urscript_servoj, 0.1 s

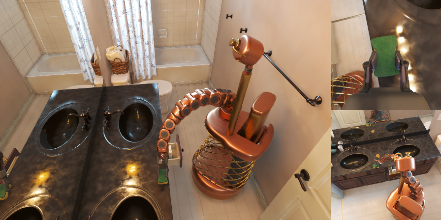R joints -82 21 10 17 38 13 90, 153 713 210, -36 47 -81, 82 58 -3, 44. Torso joints 589. Camera -331 1222 1445, 48 -56 -67, -77 -64 -2
servoj([-1.4303, 0.3633, 0.1818, 0.2923, 0.6625, 0.2283, 1.5626])
rq_move(137)
set_torso([0.589])

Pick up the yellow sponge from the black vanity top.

servoj([-1.3946, 0.3560, 0.1506, 0.2833, 0.6446, 0.2371, 1.6556])
rq_move(141)
